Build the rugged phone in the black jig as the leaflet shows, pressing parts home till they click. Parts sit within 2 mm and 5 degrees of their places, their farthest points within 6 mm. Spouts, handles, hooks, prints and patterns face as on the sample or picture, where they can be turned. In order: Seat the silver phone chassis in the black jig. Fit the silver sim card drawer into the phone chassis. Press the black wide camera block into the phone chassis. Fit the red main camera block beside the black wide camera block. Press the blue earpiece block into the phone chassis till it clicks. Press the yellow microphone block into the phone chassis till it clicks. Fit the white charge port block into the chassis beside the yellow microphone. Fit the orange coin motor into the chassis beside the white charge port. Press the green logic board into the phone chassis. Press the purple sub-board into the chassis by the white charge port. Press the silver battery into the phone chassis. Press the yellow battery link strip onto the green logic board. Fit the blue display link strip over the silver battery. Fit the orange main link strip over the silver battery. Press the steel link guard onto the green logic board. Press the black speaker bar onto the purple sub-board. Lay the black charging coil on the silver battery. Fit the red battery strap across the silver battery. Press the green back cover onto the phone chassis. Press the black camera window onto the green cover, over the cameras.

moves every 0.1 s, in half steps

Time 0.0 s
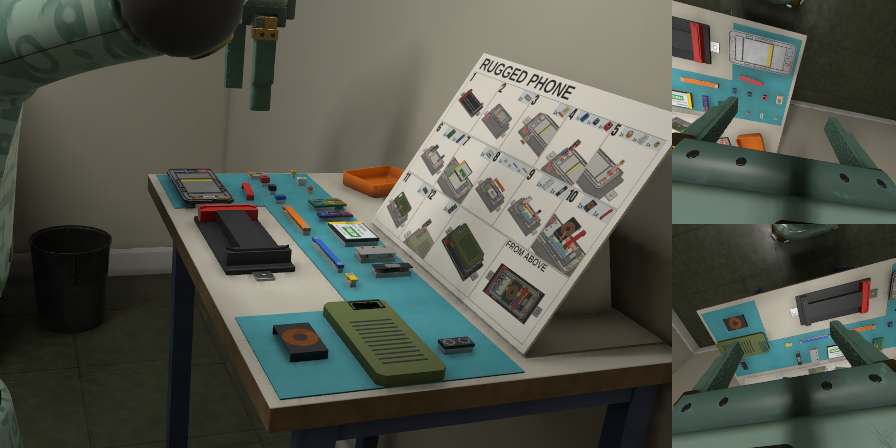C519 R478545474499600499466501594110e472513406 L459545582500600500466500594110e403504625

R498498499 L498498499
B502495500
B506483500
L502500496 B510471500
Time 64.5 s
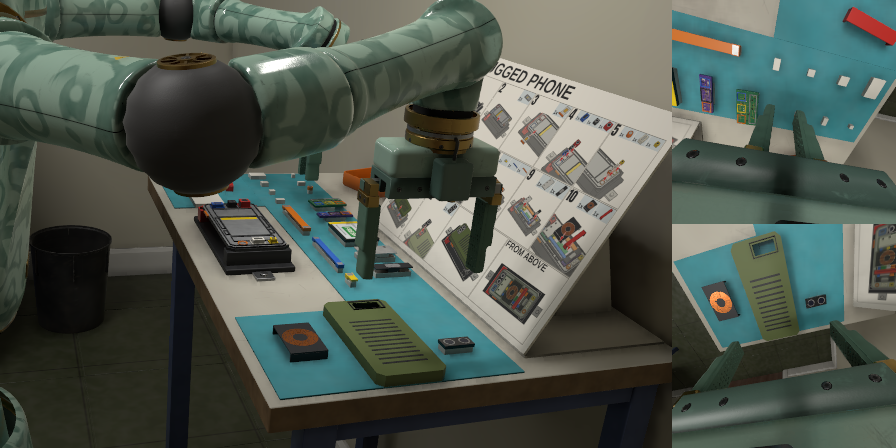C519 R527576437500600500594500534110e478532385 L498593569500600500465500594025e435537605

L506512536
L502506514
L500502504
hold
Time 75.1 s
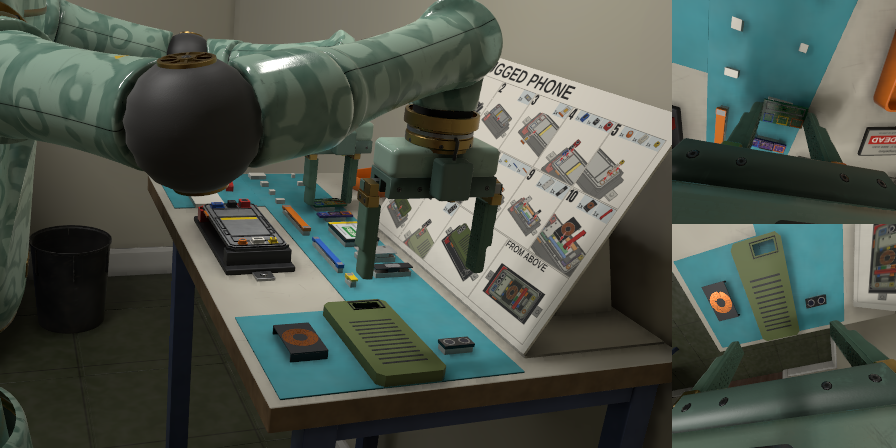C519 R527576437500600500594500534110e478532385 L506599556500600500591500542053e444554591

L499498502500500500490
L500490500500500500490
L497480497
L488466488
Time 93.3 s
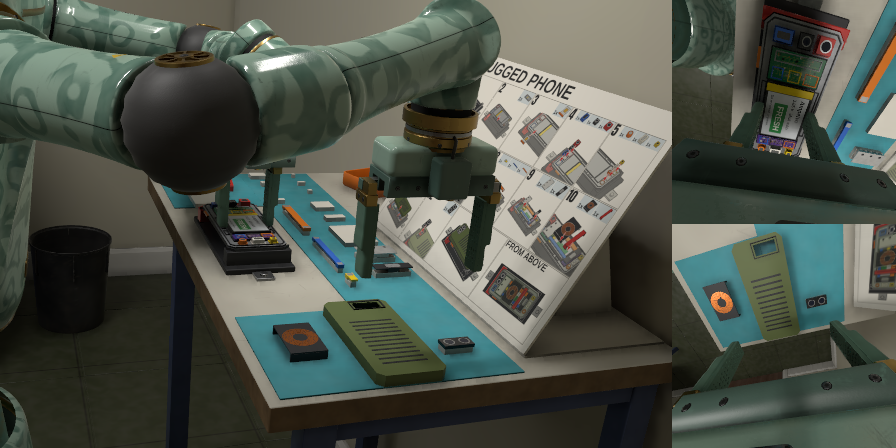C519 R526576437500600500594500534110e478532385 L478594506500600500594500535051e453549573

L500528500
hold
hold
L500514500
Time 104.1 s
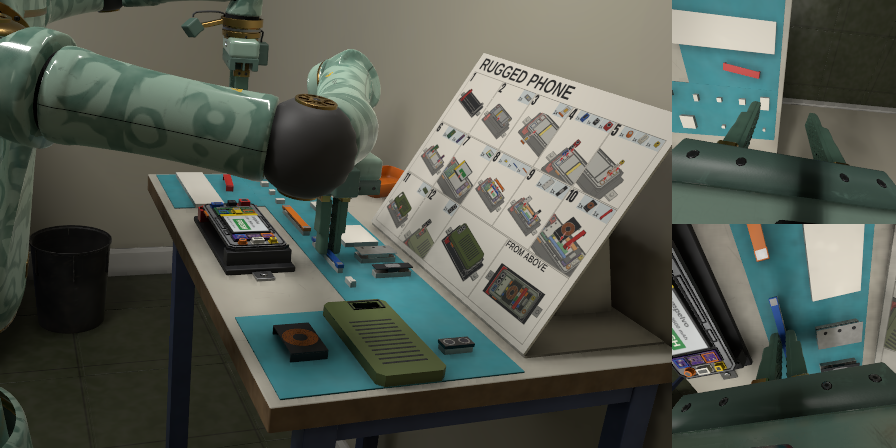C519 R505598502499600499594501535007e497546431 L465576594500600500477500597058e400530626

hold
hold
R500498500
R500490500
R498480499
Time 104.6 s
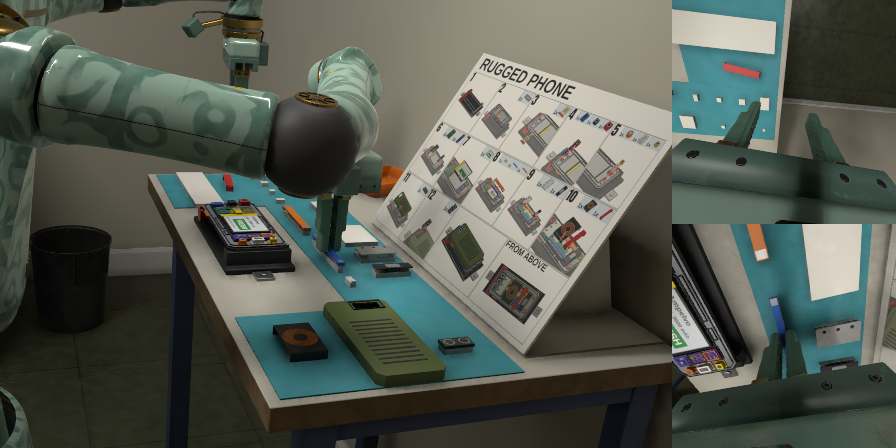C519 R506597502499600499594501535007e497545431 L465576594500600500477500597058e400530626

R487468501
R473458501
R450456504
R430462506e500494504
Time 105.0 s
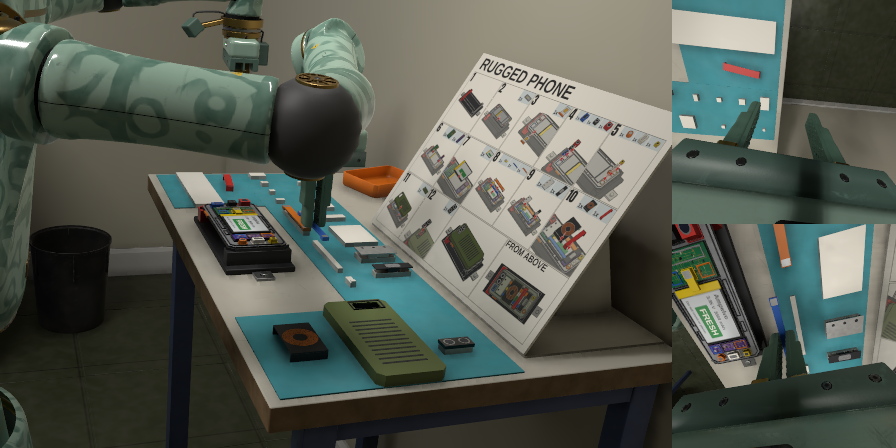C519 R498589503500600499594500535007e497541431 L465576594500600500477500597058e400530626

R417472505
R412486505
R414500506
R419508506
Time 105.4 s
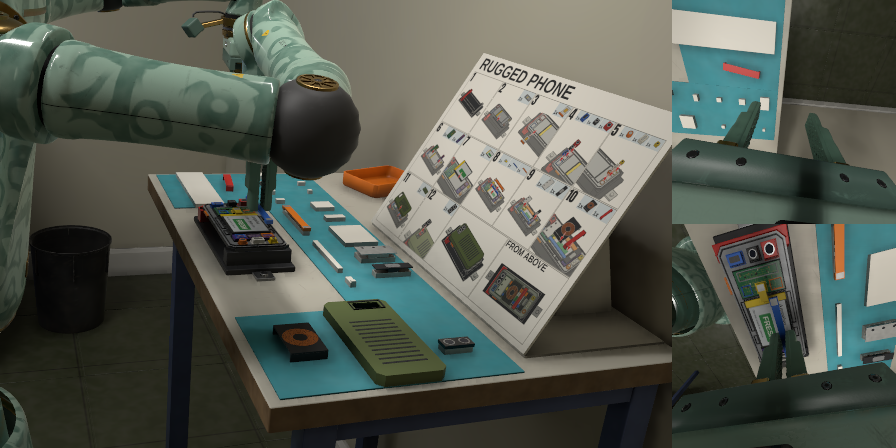C519 R480586504500600499594500535007e497542435 L465576594500600500477500597058e400530626

R441512505
R466514503
R485510500502500501500
hold
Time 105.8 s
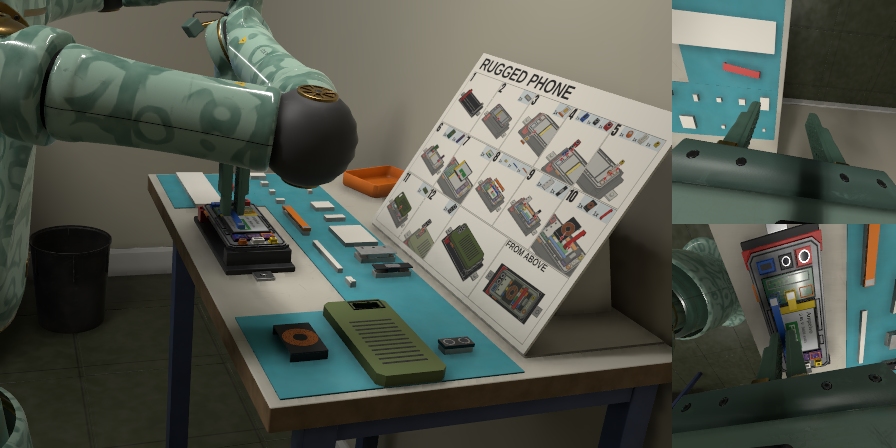C519 R473589504500600500594500535007e497545437 L465576594500600500477500597058e400530626

hold
R500498500
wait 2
R500506500498500499500
R500514500496500498500
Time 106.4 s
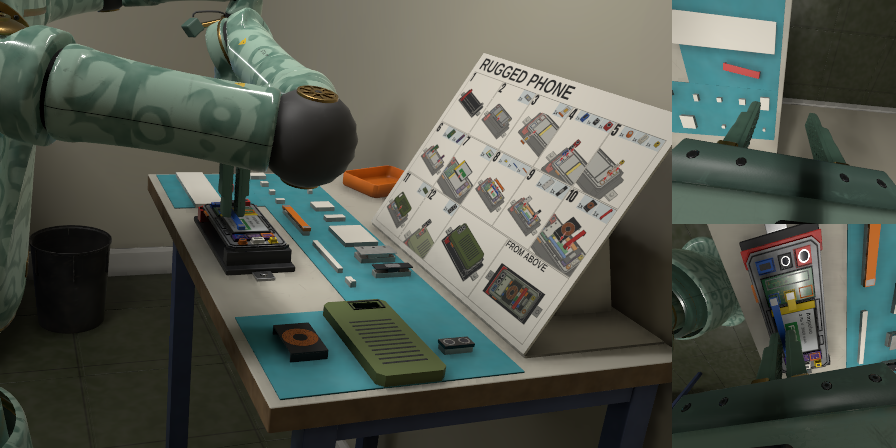C519 R473590504500600499594500535007e497545437 L465576594500600500477500597058e400530626

R500514500
R500512500
R498510499
R498510499
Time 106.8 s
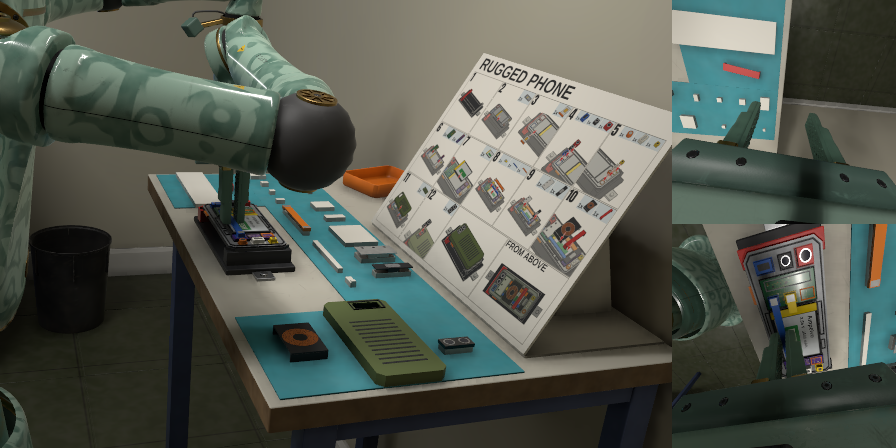C519 R473592504501600499594500535007e497546438 L465576594500600500477500597058e400530626

R500516500
R500520500
R500524500
R500528500
R500530500
hold
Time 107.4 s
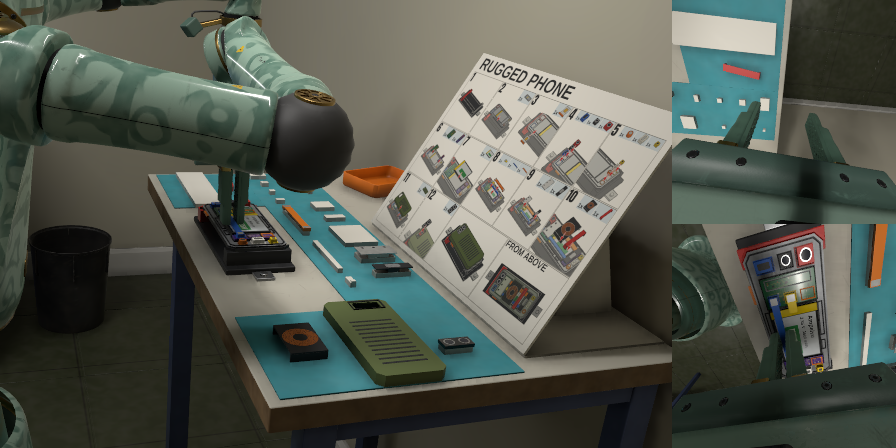C519 R473592504501600499594500535007e497546438 L464576594500600500477500597058e400530626

hold
R500516500
R500504500500500500510
R500502500500500500507
hold
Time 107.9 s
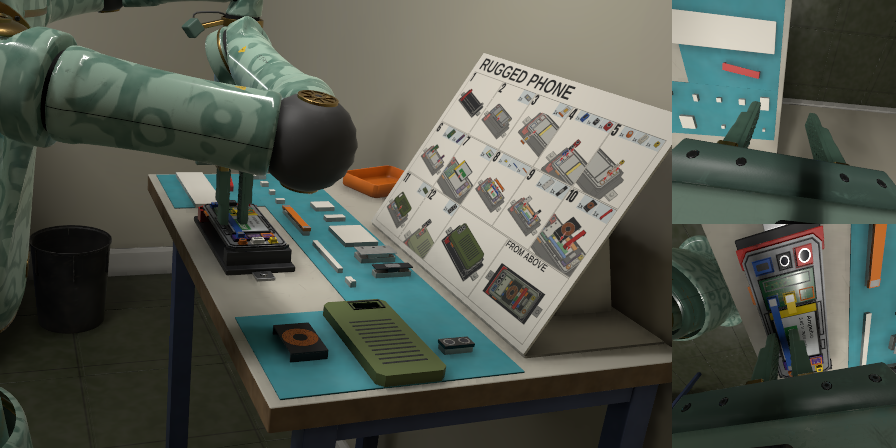C519 R474592505500600499594500535014e497546438 L465576594500600500477500597058e400530626

hold
R498500499
R498488499e501500503
R501476503
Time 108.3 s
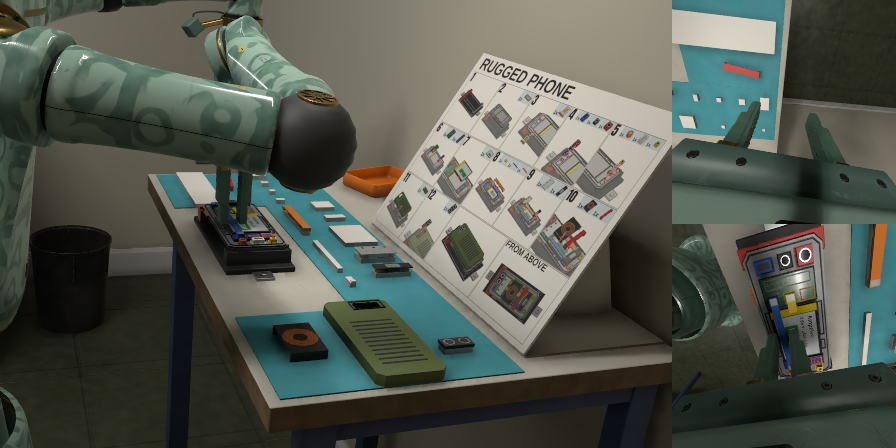C519 R473591504501600499594500535014e497546438 L465576594500600500477500597058e400530626

R512476518
R523482536500500500513
R537492554
R547500567
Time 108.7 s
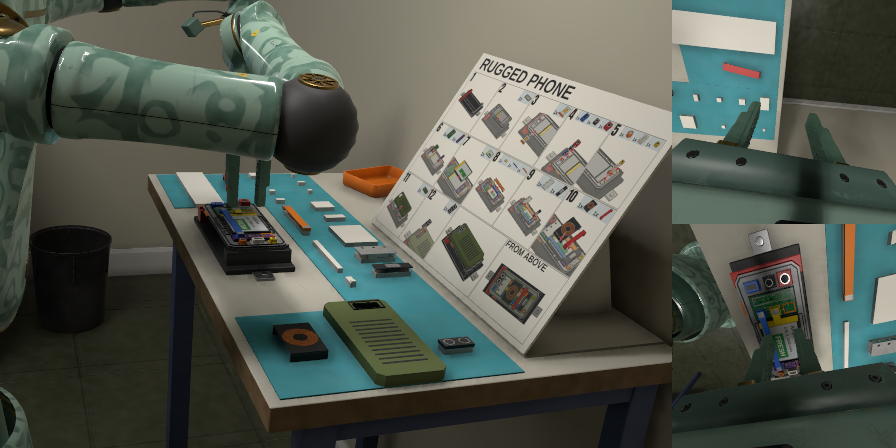C519 R478587512500600498594500535027e497542444 L465576594500600500477500597058e400530626

R549508572
R551512573503500499500
R551518568
R545524561
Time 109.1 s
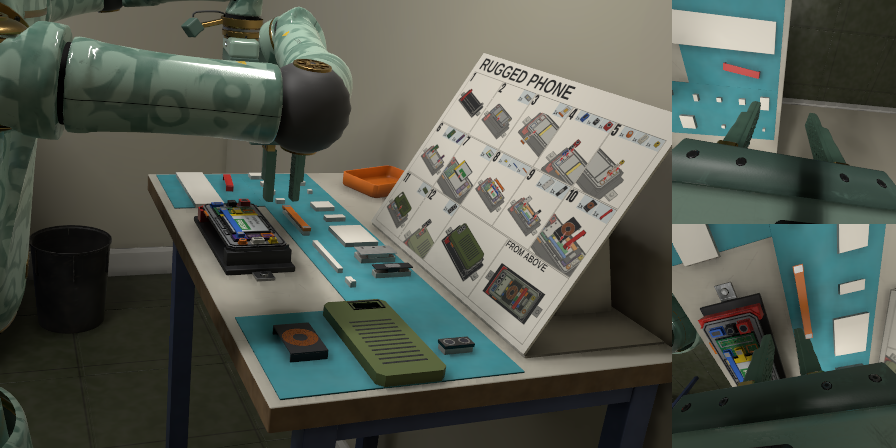C519 R488589526500600499594501535027e495541456 L465576594500600500477500597058e400530626

R531524544502500501500
R515520524
R507512510
hold
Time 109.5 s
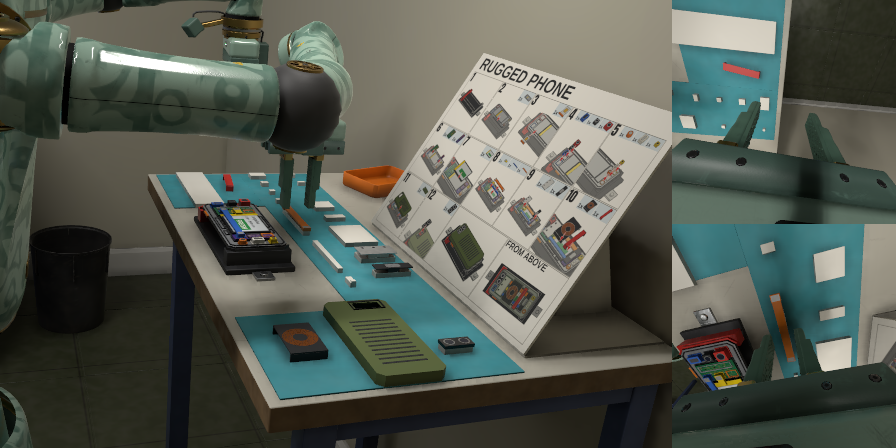C519 R494594534499600499594501535027e493543462 L465576594500600500477500597058e400530626

hold
hold
R498506499e498514499
R496514498
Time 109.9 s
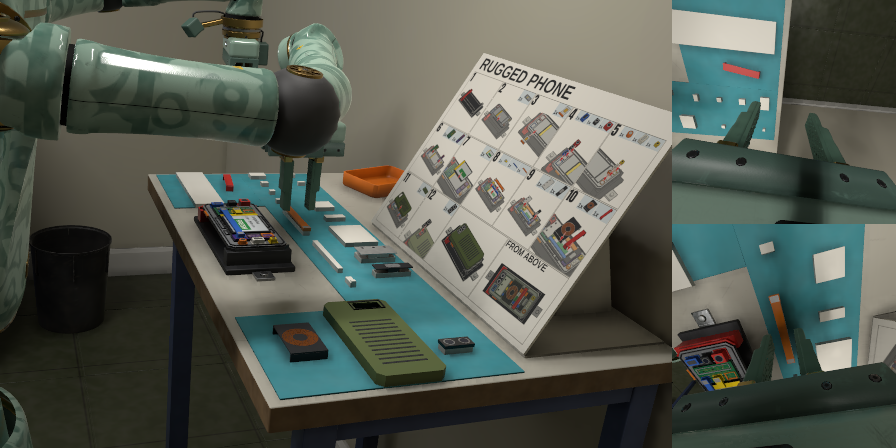C519 R494595534499600499594501535027e493544462 L465576594500600500477500597058e400530626

R496516498
R500512500
R500508500
R498506499
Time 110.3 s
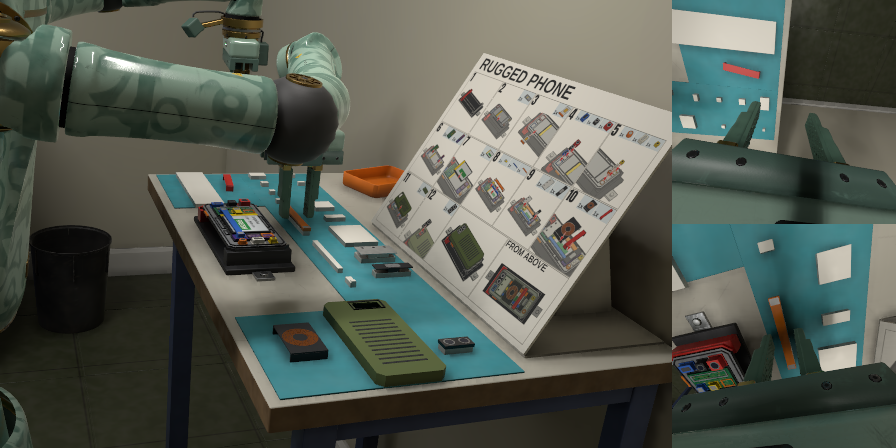C519 R494598534499600500594501535027e493546462 L465576594500600500477500597058e400530626

hold
hold
R500498500500500500473
hold
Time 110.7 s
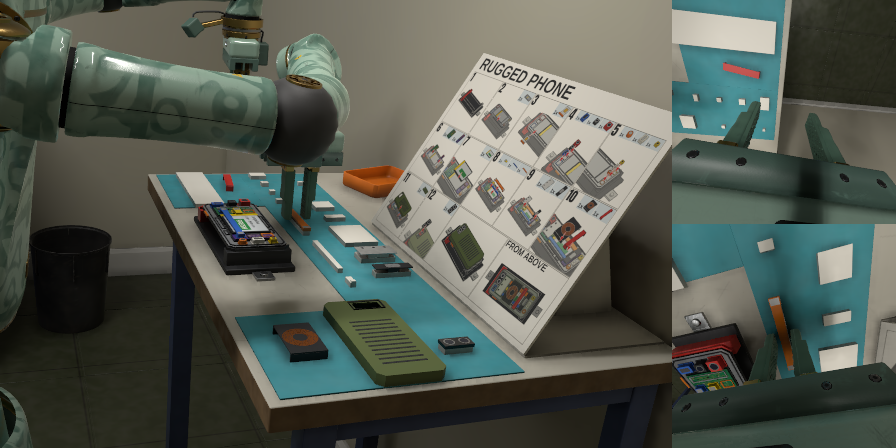C519 R494598534499600499594501535010e493547462 L465576594500600500477500597058e400530626

hold
hold
hold
R498490499
R497480497
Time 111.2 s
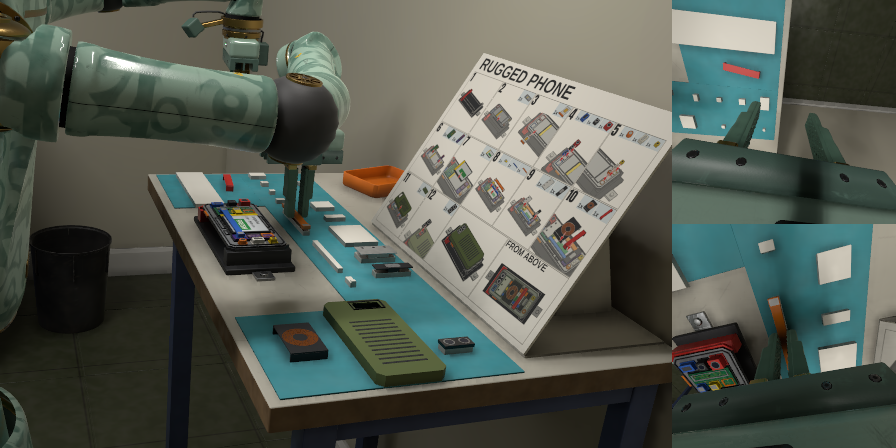C519 R494597534499600500594501535010e493546462 L465576594500600500477500597058e400530626

R493464486
R487450470
R474450445
R461462419
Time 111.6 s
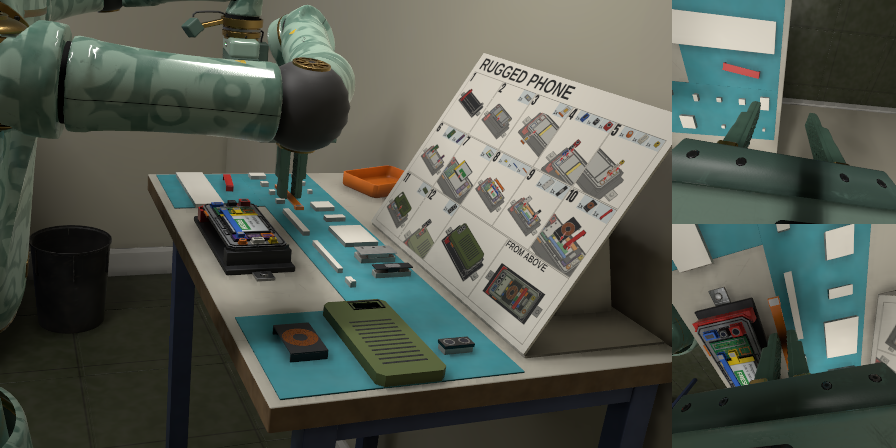C519 R490588525500600500594500535010e495541456 L465576594500600500477500597058e400530626

R456482406
R457500409
R468512433
R480516461
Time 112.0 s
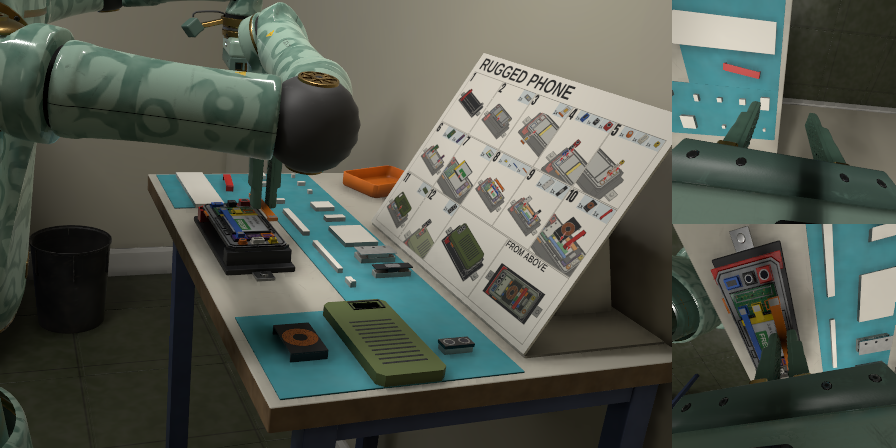C519 R482588509500600500594500535010e497542440 L465576594500600500477500597058e400530626

R490512483
hold
hold
hold
R500506500499500497500e499510502
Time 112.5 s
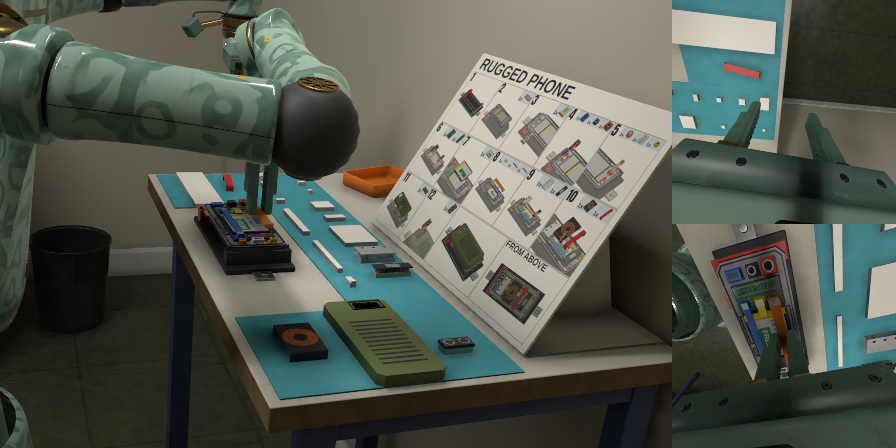C519 R482589508499600499594501535010e497543438 L465576594500600500477500597058e400530626

R500514500500500496500
R500514500
R498512499
R498510499
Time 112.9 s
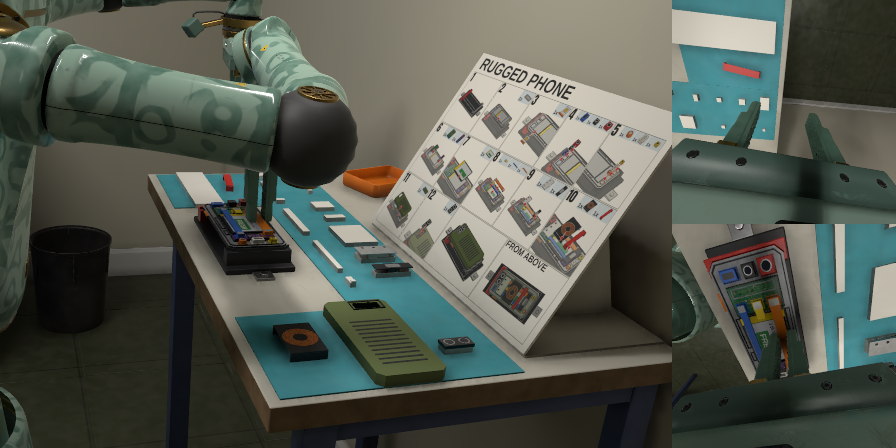C519 R482592508501600499594499535010e497545438 L465576594500600500477500597058e400530626

R498510499
R498516499
R500520500
R500524500
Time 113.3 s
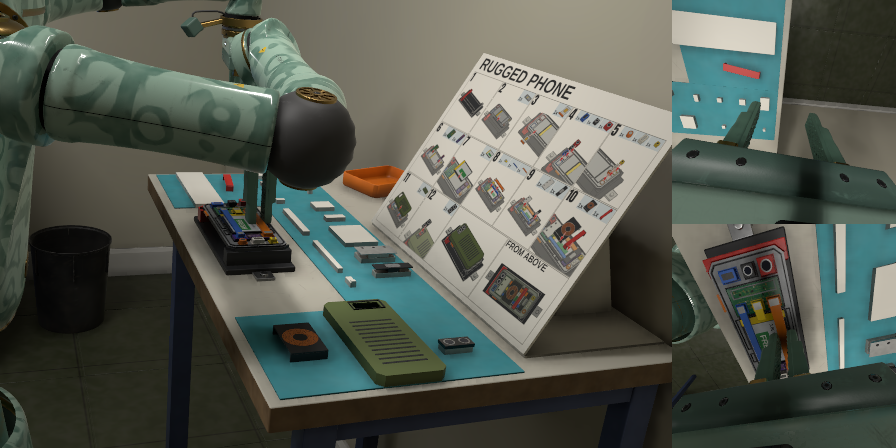C519 R482592508502600500594499535010e497545438 L465576594500600500477500597058e400530626

R500528500
hold
R498530499
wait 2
R500516500
R500504500498500499510
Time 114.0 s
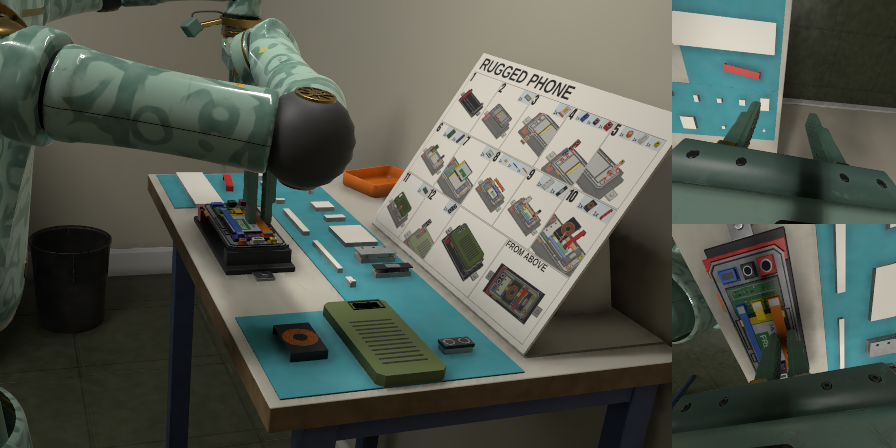C519 R482592508502600500594499535010e497545438 L464576594500600500477500597058e400530626

R498502499498500499507
R498502499500500500500
hold
R500500500
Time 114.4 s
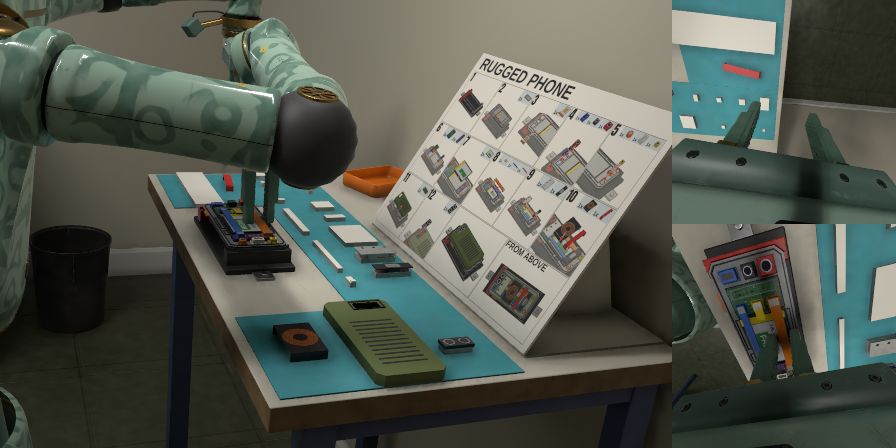C519 R482592508501600499594499535017e497545438 L465576594500600500477500597058e400530626

R500488500
R503476499
R522474499
R548482499500500500540
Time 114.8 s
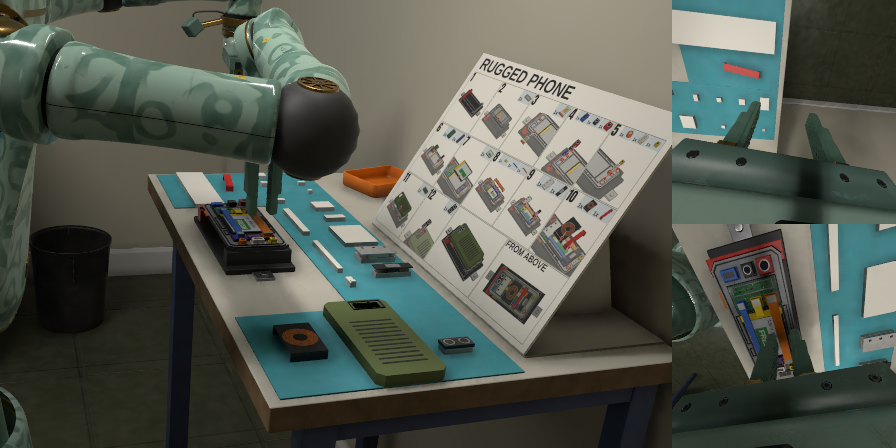C519 R484588508502600499594499535017e497542438 L465576594500600500477500597058e400530626

R573492497500500500540
R591500497500500500540
R596506496502500501512
R596510496e501504503
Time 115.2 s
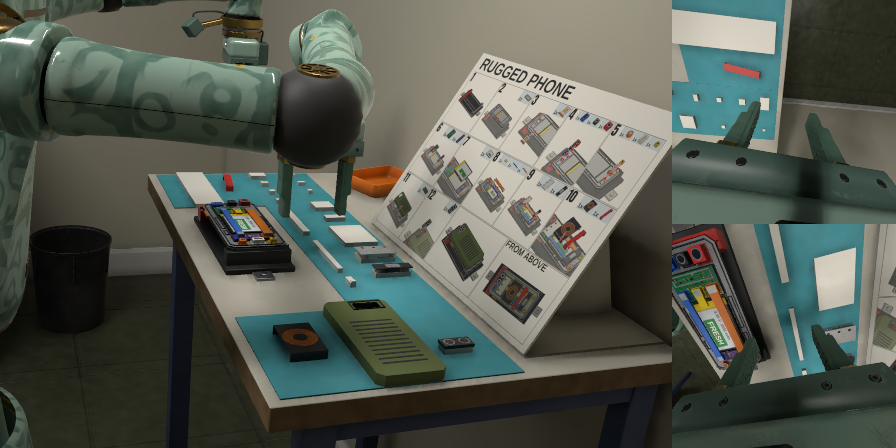C519 R499588507501600499594500535067e497539436 L465576594500600500477500597058e400530626

R593518497500500500500
R584524498
R560522498500500500500
R533518499
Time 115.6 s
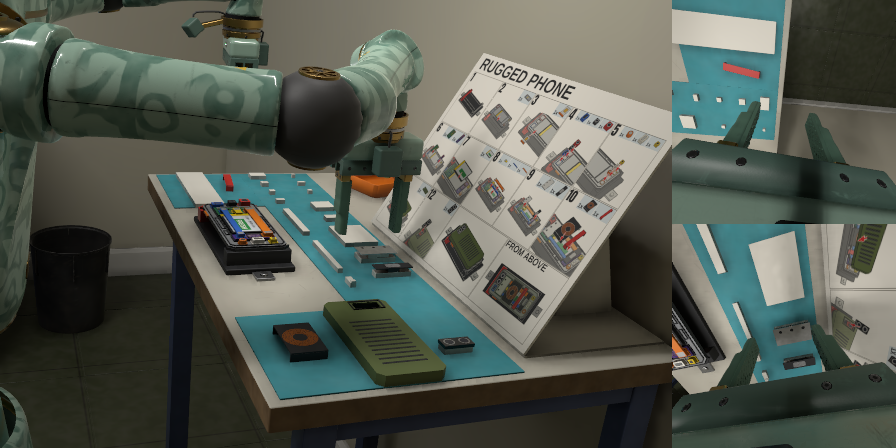C519 R519592507499600500594501535067e498541439 L465576594500600500477500597058e400530626

R513512501
hold
hold
hold
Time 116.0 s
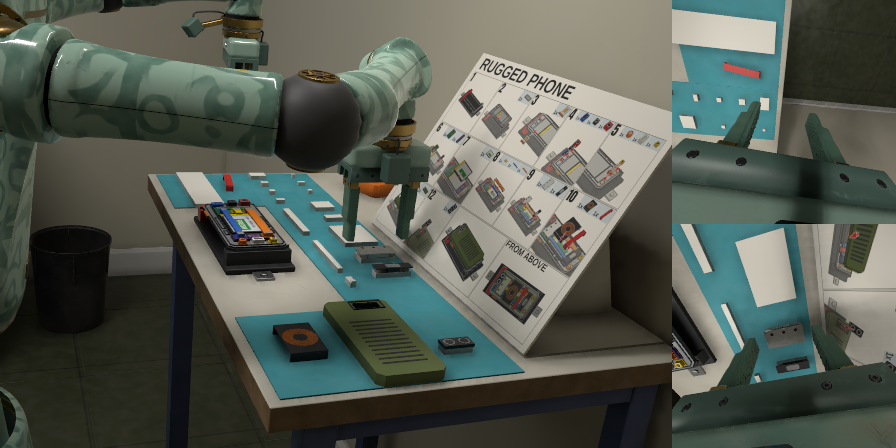C519 R521594507499600500594501535067e497541439 L465576594500600500477500597058e400530626

R498508499
R498518499
R498518499
R500514500
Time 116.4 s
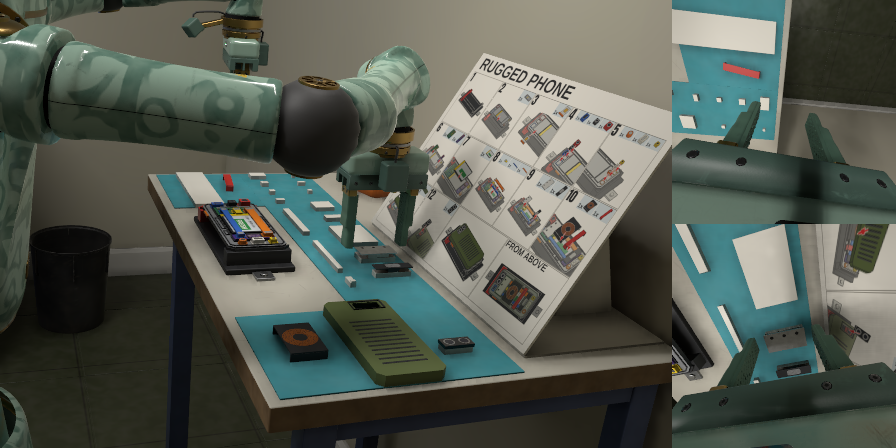C519 R521597507499600500594501535067e497543439 L465576594500600500477500597058e400530626

R500510500
R498506499
R498502499
hold
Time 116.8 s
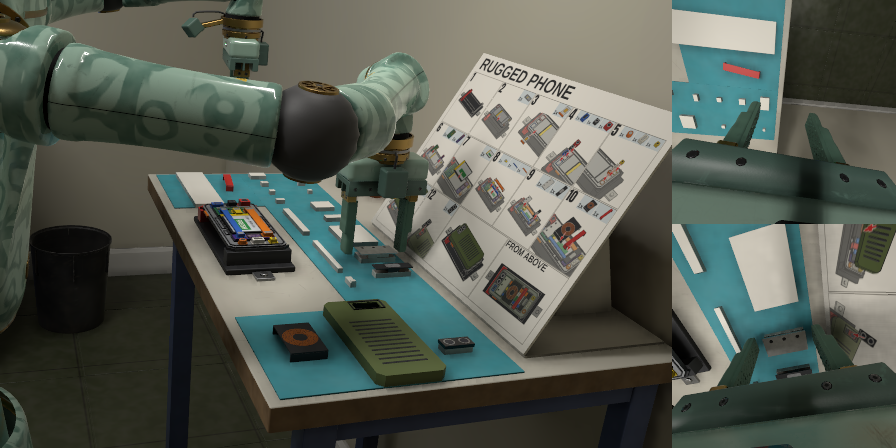C519 R521598507499600500594501535067e497544439 L465576594500600500477500597058e400530626

R500500500500500500460
R500500500500500500460
R498498499500500500460
R498498499500500500490
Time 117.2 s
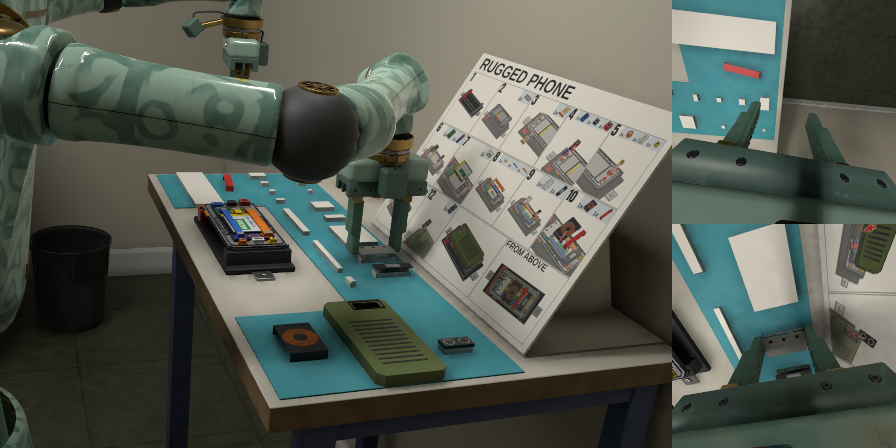C519 R521598507499600500594501535051e497544439 L465576594500600500477500597058e400530626

R498496499500500500490
R500490500500500500490
R497480501
R483468503
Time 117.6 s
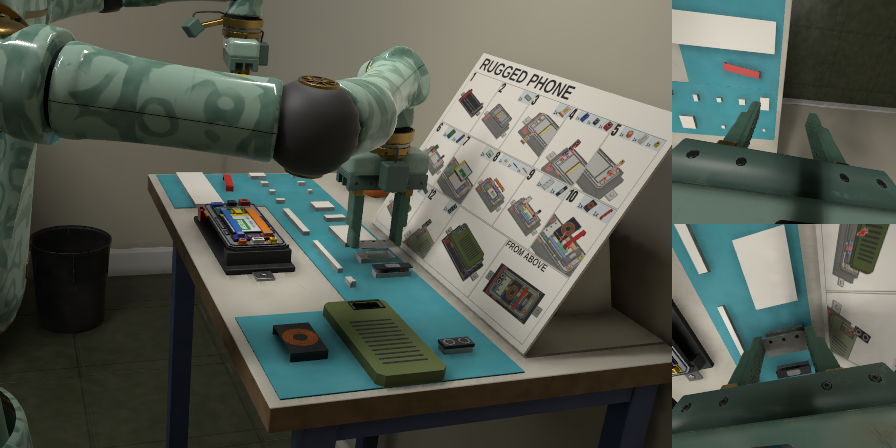C519 R521596507499600500594501535051e497543439 L465576594500600500477500597058e400530626

R464458508
R438458516
R415464524
R404474525e499502513
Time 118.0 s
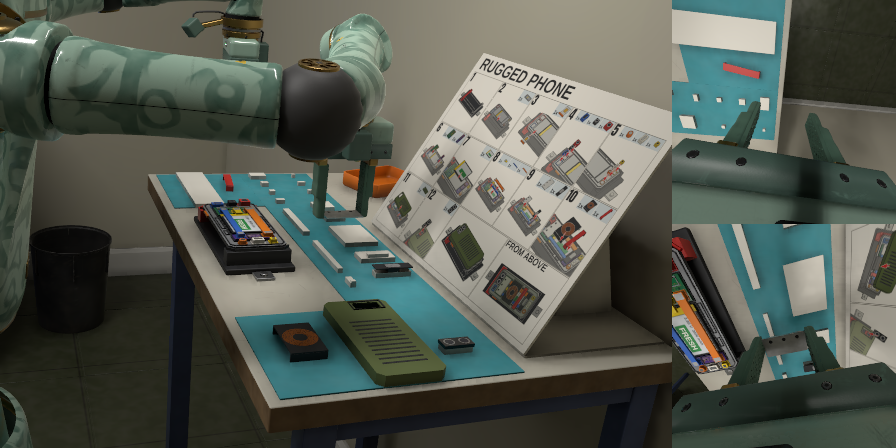C519 R506587511500600500594500535051e498539440 L465576594500600500477500597058e400530626

R401484526
R401492526
R398498527
R401504526
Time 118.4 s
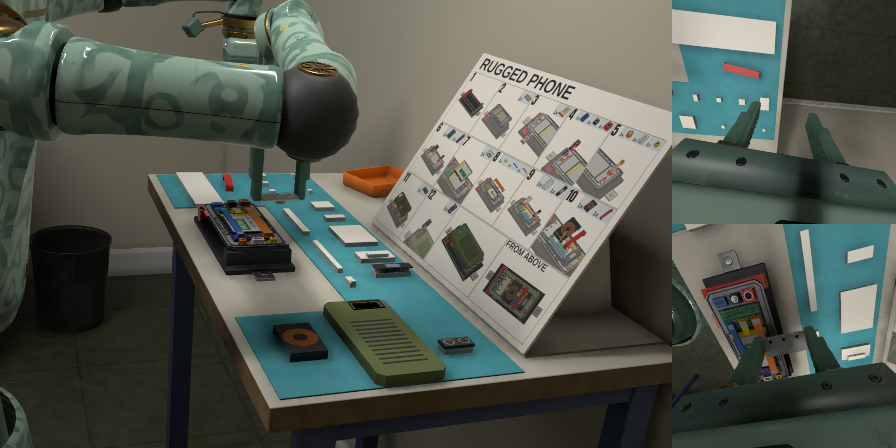C519 R487586516500600499594500535051e497540446 L465576594500600500477500597058e400530626

R411510524
R435512517
R461512509
R481508503
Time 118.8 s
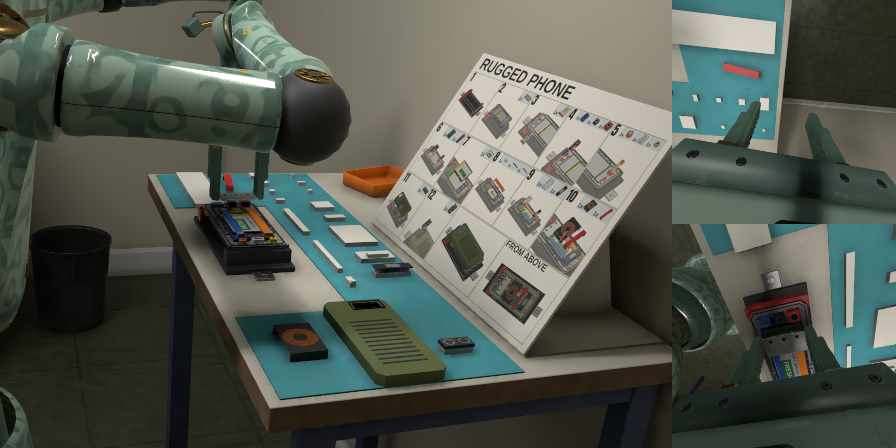C519 R472589520500600499594501535051e496543452 L465576594500600500477500597058e400530626

hold
hold
hold
R500506500
R500514500
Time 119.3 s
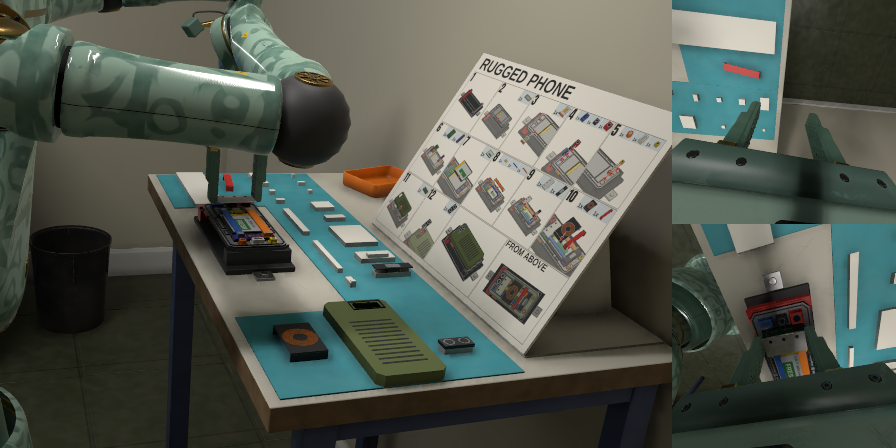C519 R472590520499600499594501535051e496544453 L465576594500600500477500597058e400530626

R500516500
R500512500
R498510499
R498510499
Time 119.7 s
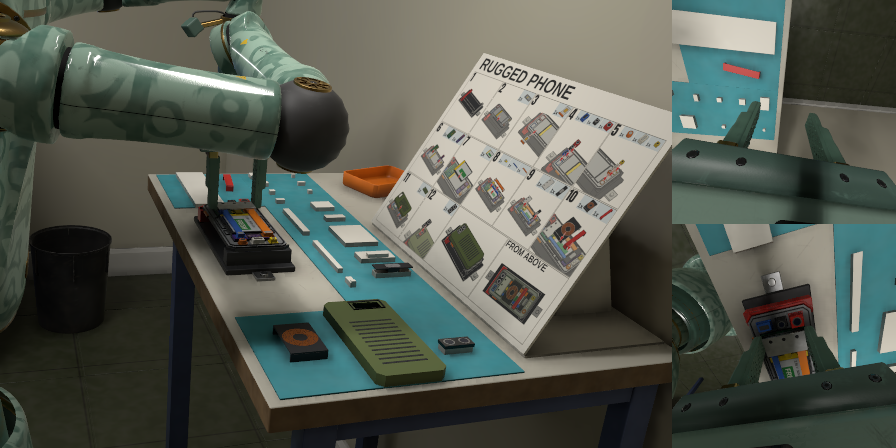C519 R472592520500600500594500535051e495545453 L465576594500600500477500597058e400530626

R498516499498500499500e497516503
R498522499
R498526499
R500528500
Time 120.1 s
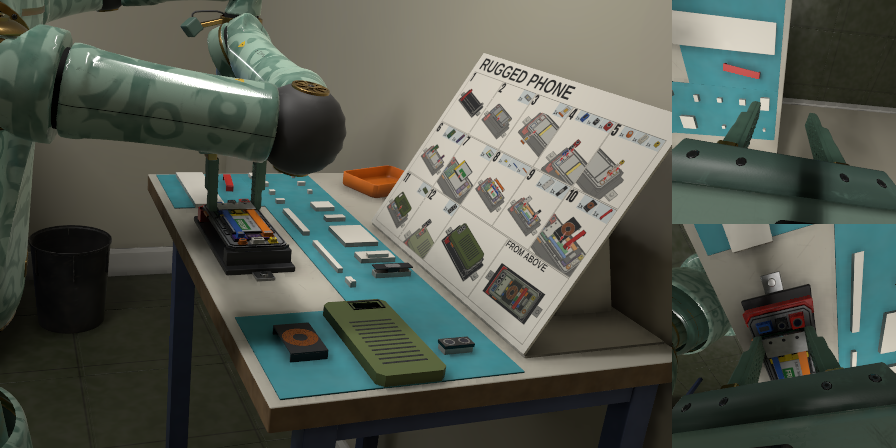C519 R472592520501600499594500535051e495547453 L465576594500600500477500597058e400530626

hold
hold
R498514499
R498504499500500500510
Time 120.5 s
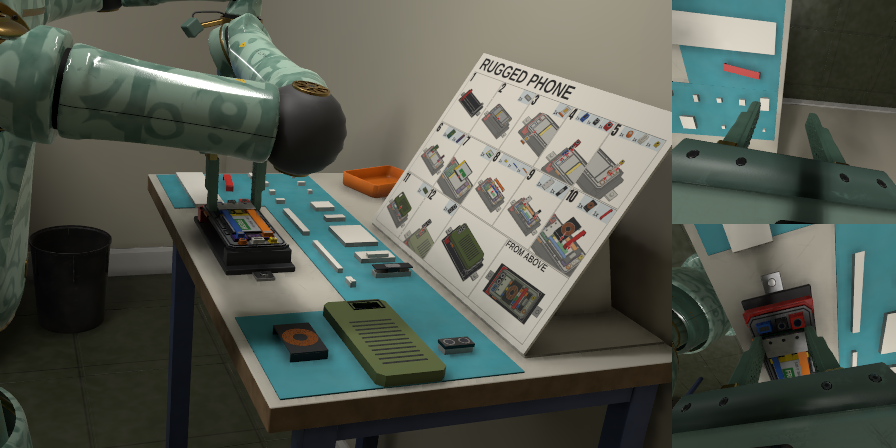C519 R472592520500600499594500535051e495547453 L465576594500600500477500597058e400530626

R498502499500500500507
R498502499
hold
R498496499
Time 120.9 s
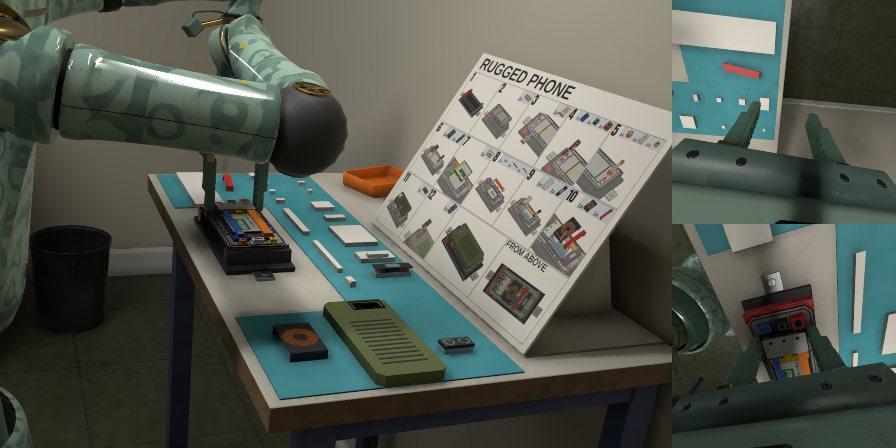C519 R472593520500600499594500535058e495547453 L465576594500600500477500597058e400530626

R500484500
R503472497
R520472489
R540478478500500500510
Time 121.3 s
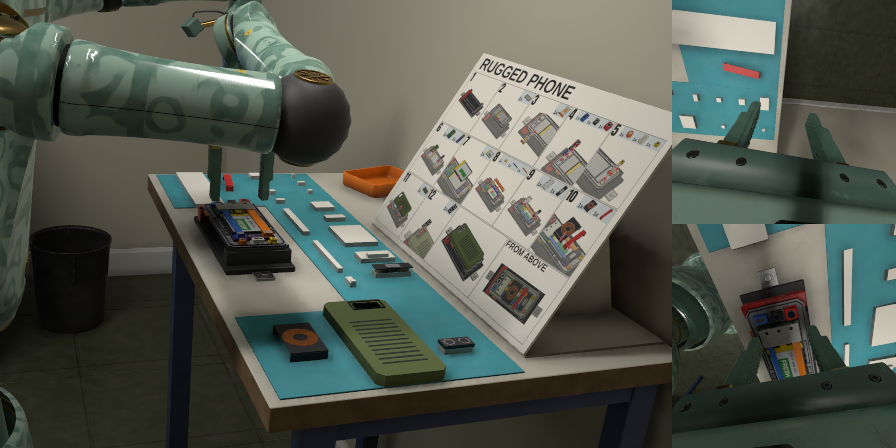C519 R475588519500600499594500535060e496543452 L465576594500600500477500597058e400530626

R566486466
R580492457
R586498455
R587500456500500500500
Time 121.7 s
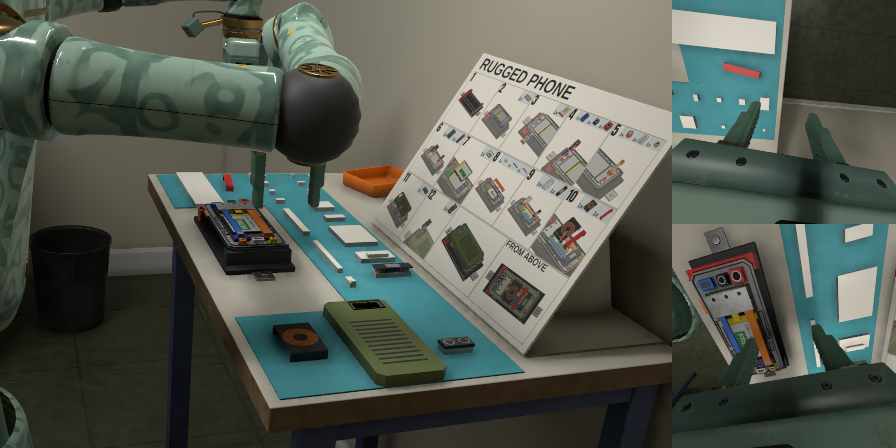C519 R492587510500600499594501535068e497540440 L465576594500600500477500597058e400530626

R586504455e501500452
R586508455
R586512455500500500500
R585512457
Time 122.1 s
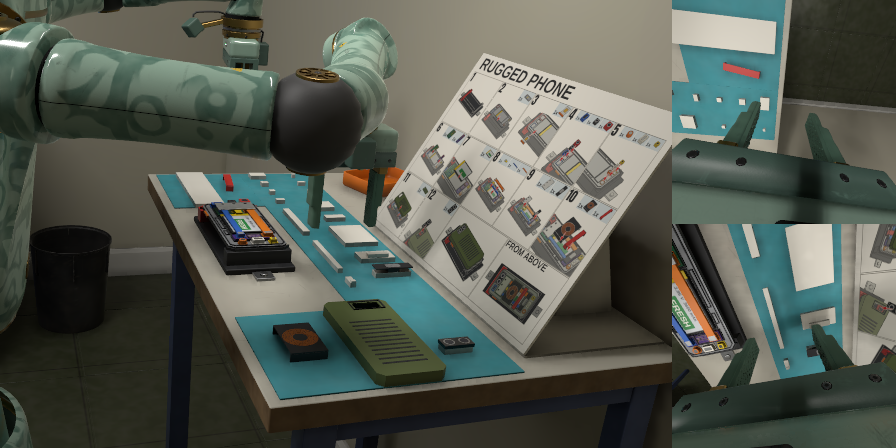C519 R511589501499600499594501535068e497540431 L465576594500600500477500597058e400530626

R582516458
R574520461501500498500
R554520471
R531516483
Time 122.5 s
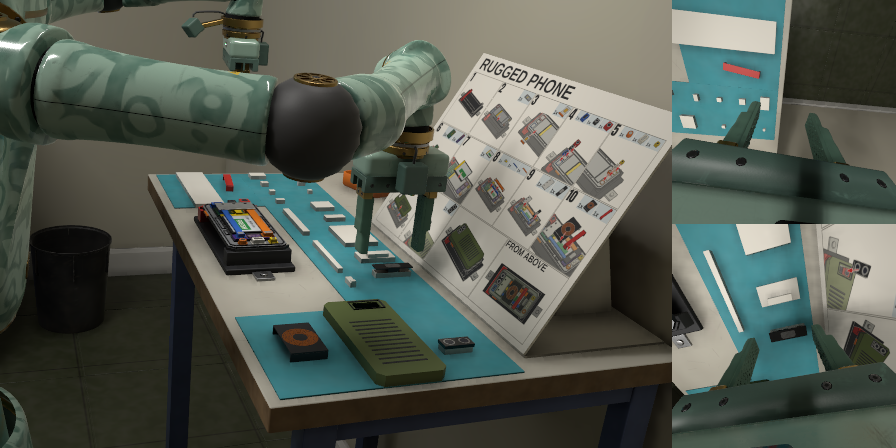C519 R526593493499600500594501535068e497540427 L465576594500600500477500597058e400530626

R512508492
hold
hold
hold
R497508501
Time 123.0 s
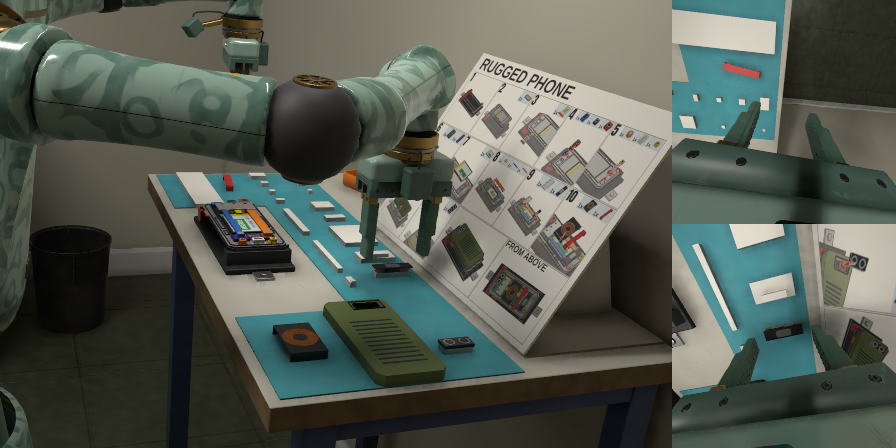C519 R527594493499600500594501535068e497541427 L465576594500600500477500597058e400530626

R497518501
R497520501
R498514499
R498510499
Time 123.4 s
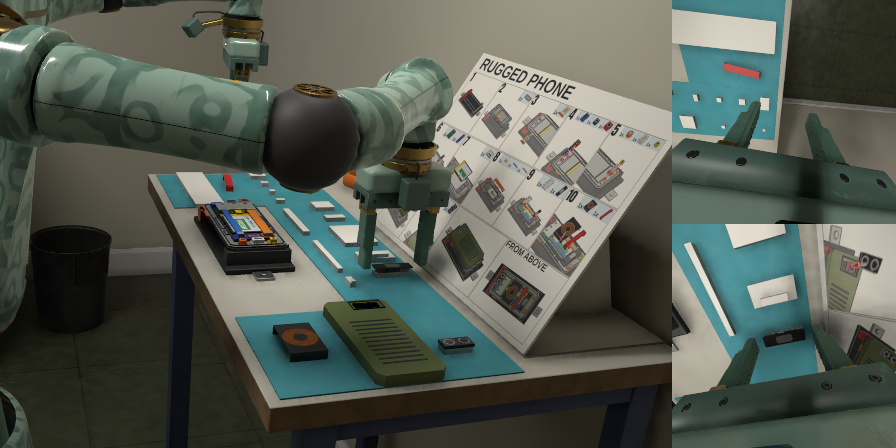C519 R526598493499600500594501535068e497543427 L465576594500600500477500597058e400530626

R498506499
R500502500
hold
hold
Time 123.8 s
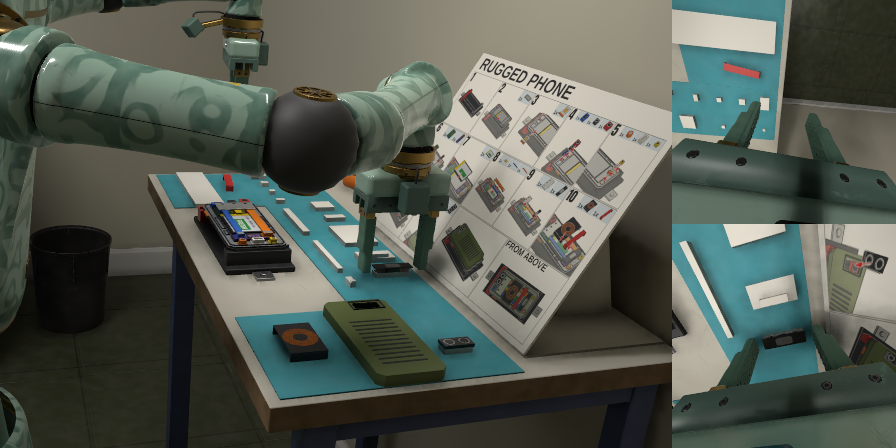C519 R526599493499600500594501535068e497543427 L465576594500600500477500597058e400530626

R498498499500500500460
R498498499500500500460
R498498499500500500460
R500500500500500500490
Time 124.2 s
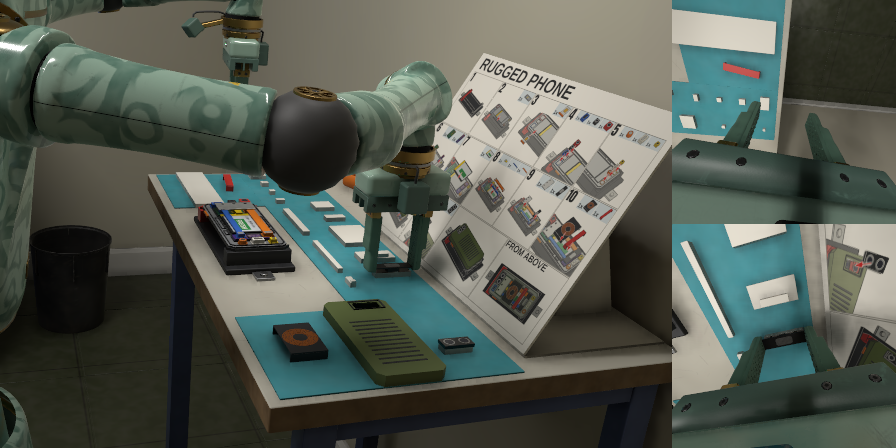C519 R526598493499600500594501535051e497543427 L465576594500600500477500597058e400530626

R500498500500500500490
R498490499500500500490
R496480498
R485468500
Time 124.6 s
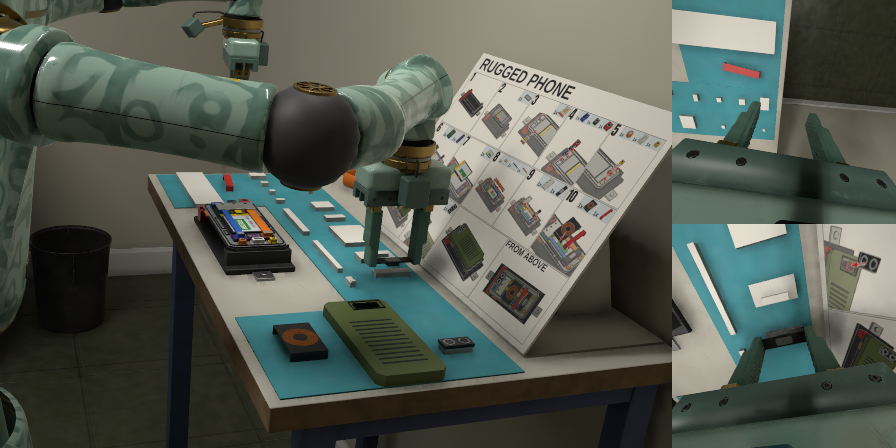C519 R526596493499600500594501535051e497542427 L465576594500600500477500597058e400530626

R469460501
R446458504
R423464505
R411472504e498500486
